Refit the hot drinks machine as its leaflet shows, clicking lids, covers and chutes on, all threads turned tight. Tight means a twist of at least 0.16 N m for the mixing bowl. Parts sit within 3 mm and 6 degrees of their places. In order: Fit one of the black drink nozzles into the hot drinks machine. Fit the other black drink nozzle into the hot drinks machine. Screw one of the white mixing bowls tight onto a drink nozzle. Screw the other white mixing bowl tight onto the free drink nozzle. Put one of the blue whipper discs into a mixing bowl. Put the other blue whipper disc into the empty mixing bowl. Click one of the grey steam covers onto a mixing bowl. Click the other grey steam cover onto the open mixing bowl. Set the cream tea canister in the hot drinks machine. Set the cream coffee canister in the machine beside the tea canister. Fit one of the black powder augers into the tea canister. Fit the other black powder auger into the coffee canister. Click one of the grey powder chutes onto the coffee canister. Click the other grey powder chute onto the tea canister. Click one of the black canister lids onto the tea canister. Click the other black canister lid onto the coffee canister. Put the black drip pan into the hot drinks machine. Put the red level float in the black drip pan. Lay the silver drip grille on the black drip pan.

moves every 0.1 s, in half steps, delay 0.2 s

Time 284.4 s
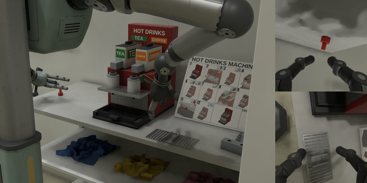C517 R522611552495589546553463577057t500462645i523603629m500536647r477602629e555514457 L390625672547554570412519544024t500521645i523398630m500480646r477398629e323518617

R567478565e513498553
R547486545e510492540
R523492520e504498522
hold
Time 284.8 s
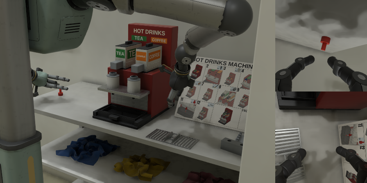C517 R540607570495589546553464577057t500462645i523603629m500536647r477602629e558514468 L390625672547554570412519544024t500521645i523398630m500480646r477398629e323518617

hold
hold
L507508512
L515520526
